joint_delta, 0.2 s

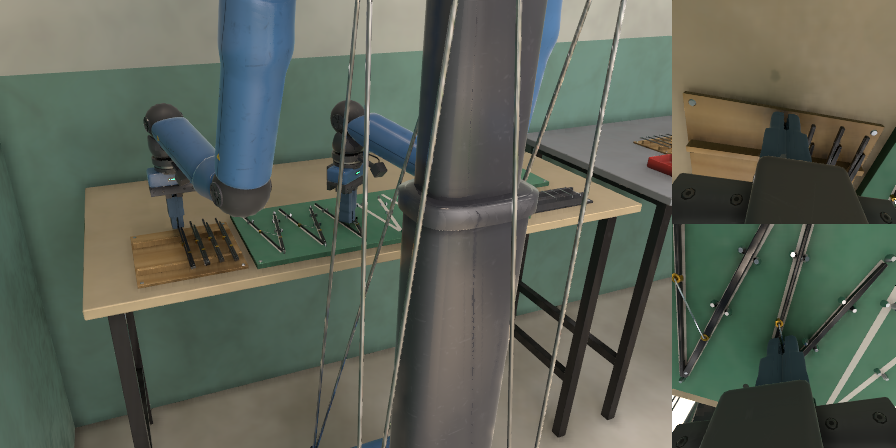R joints -32 -2 109 0 -107 -3, 367 -33 19, 0 0 -100, 58 -81 0, 4. L joints 16 9 95 0 -105 -16, 477 327 18, 0 0 -100, 0 -100 0, 3. Torso joints 697. Base. Camera -700 419 547, 84 -33 -43, -37 -93 0

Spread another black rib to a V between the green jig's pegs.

R504501517500482501509 L496498500480507519497
